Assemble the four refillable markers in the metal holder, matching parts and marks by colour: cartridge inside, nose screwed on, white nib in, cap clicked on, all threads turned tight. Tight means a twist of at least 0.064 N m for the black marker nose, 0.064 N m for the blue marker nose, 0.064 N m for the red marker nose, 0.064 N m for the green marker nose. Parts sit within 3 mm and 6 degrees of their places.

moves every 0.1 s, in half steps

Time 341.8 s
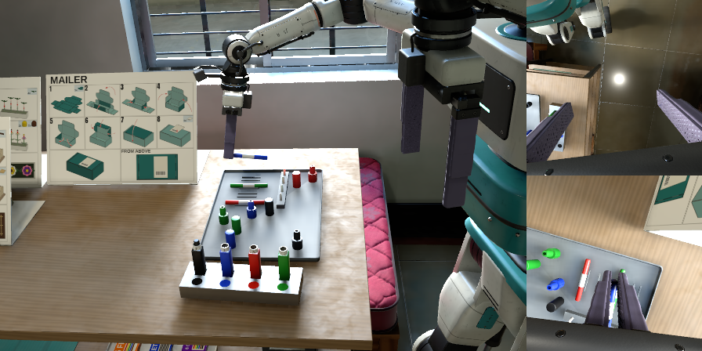C530 R466674576482597487494512599010e548591600 L548599416500600500517500401128e596547360

R503452430482478526500
R501458430480478526500
R501462428480480526500
R503466428480480526500
R503470430482478526500
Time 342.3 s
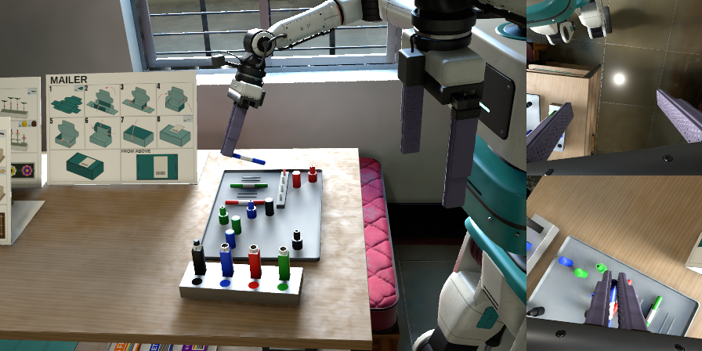C530 R466663557463586465470525592010e559592607 L548599416500600500517500401128e596547360

R501472430482478528500
R501472428480480528500
R503474430480480526500
R503476430482480526500
R501478430482480528500
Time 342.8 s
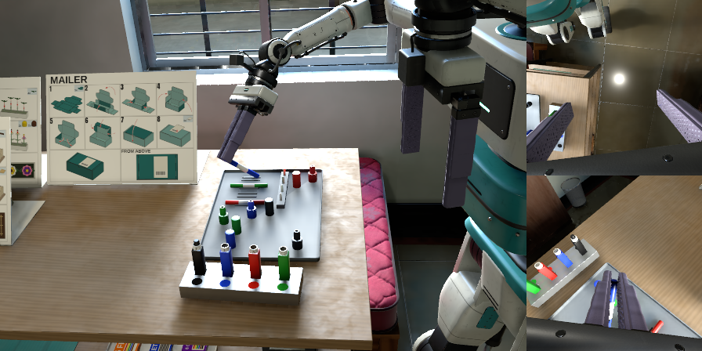C530 R467656537453567443446529579010e564595609 L548599416500600500517500401128e596547360

R503480428482478528500
R503480428482478526500
R501482428482478526500
R501482430482480528500
R503484430482480528500
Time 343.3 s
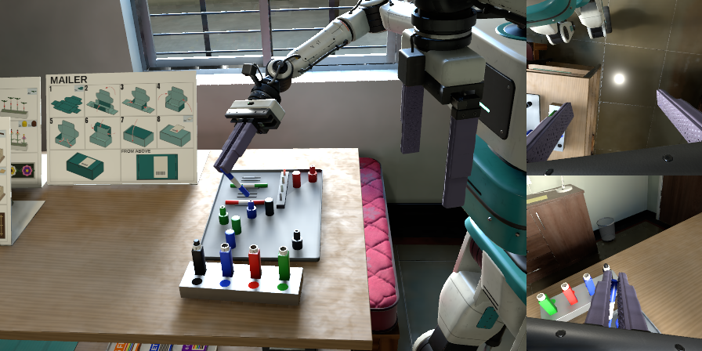C530 R468651517452543424425524561010e561599608 L548599416500600500517500401128e596547360

R503486430482478528500
R501486430482478528500e470544480
R501488430482480528500e468546476
R503488428482480528500e470556472
R503490428482480528500
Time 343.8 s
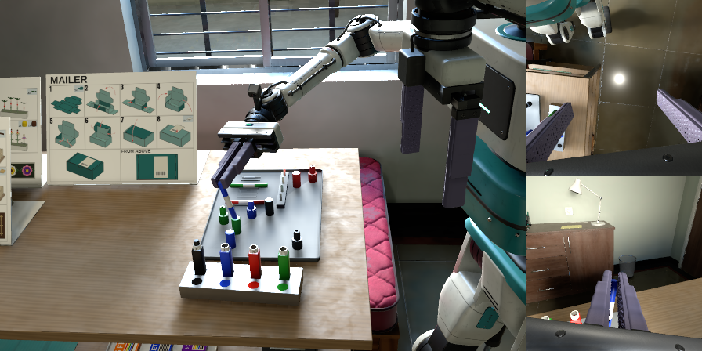C530 R468648498461517409410512541010e553612602 L548599416500600500517500401128e596547360

R501496432482480526500
R501504438484482524500
R503510446486486522500
R502508468492492512500
R500502490498498504500
